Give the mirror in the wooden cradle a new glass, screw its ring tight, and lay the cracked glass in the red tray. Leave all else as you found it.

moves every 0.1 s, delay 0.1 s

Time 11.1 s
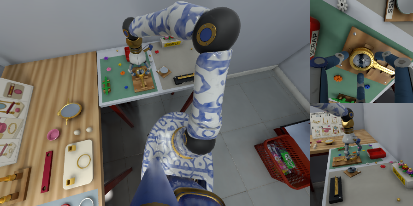C567 R476637360500600500508500400067t500459646i535522646m463519646e534546310

R501500500500554499500
R500499500500555499500
R500500500501555500500
R500500500501555500500
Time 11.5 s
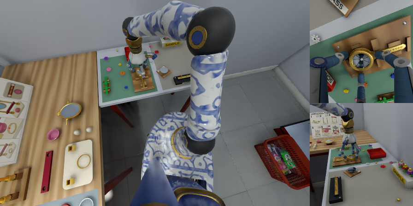C567 R476637360500600500433500426068t500459646i536522647m463520647e530544307

R500499499500555500500
R500500500500554500500
R501500500501554500500
R500499500501555500500
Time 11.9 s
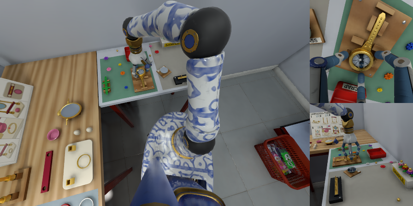C567 R476637360500600500400500510068t500459646i536522647m464520647e525542303

R500499500500555500500
R500500500500555500500
R500500500500554500500
R500500499501554500500
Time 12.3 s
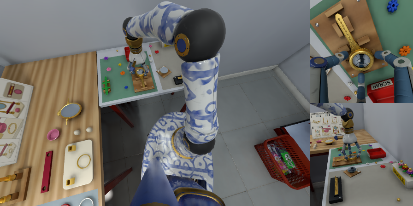C567 R476637360500600500432500574068t500459646i536522647m464520647e522541301

R500500500501555499500
R500500500500555500500
R500500500500555500500
R501499500501554500500
